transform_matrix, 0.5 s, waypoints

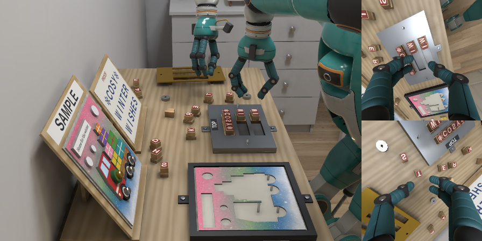R 469 -125 942, 7 36 -93, 70 65 30, 30, tips 0 -24 146, 12 23 147, -12 23 147. L 399 62 955, 0 -1 -100, -81 58 -1, 31, tips 0 22 145, 12 -24 146, -12 -27 147. Base. Camera 759 965 1408, -17 -86 -49, -98 20 -1
right matrix: -0.712 0.698 0.074 0.469 0.673 0.648 0.356 -0.125 0.200 0.303 -0.932 0.942; gripper: 0.030; thumb: 0.000 -0.024 0.146; index: 0.012 0.023 0.147; middle: -0.012 0.023 0.147
left matrix: -0.583 -0.813 0.001 0.399 -0.812 0.583 -0.014 0.062 0.011 -0.009 -1.000 0.955; gripper: 0.031; thumb: 0.000 0.022 0.145; index: 0.012 -0.024 0.146; middle: -0.012 -0.027 0.147
base: 0.000 0.000 0.000

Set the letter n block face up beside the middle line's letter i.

right matrix: -0.996 -0.068 0.050 0.515 -0.055 0.973 0.223 -0.103 -0.064 0.219 -0.974 0.942
left matrix: -0.582 -0.813 0.003 0.398 -0.813 0.582 -0.014 0.063 0.010 -0.011 -1.000 0.955; gripper: 0.029; thumb: 0.000 0.024 0.146; index: 0.012 -0.022 0.147; middle: -0.012 -0.022 0.146
